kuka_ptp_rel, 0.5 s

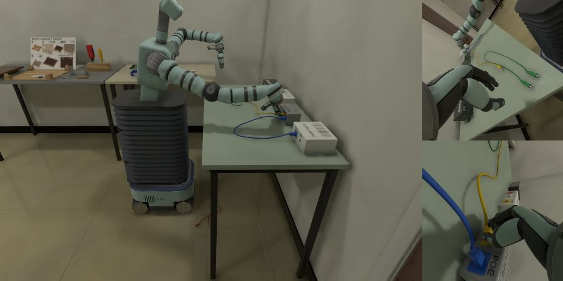R joints 69 37 -6 39 102 -92 -81, 713 -296 838, 50 3 -86, -2 100 2, 8, tips 16 30 103, 21 51 106, 6 51 105. L joints 35 103 -23 109 154 -73 -50, 437 349 942, 11 1 -99, -15 99 -1, 26, tips 13 -20 104, 20 -59 106, 6 -59 105. Torso joints 167. Base. Camera 327 -1455 1343, 2 87 -50, 100 -2 0

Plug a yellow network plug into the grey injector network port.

R: PTP_REL {A1 1.31, A2 -0.22, A3 0.06, A4 -2.78, A5 -0.20, A6 0.27, A7 -1.66}
R: GRIP(0.0)
L: PTP_REL {A1 0.20, A2 -0.21, A3 -0.07, A4 -0.08, A5 -0.15, A6 -0.18, A7 0.24}
L: GRIP(26.2)
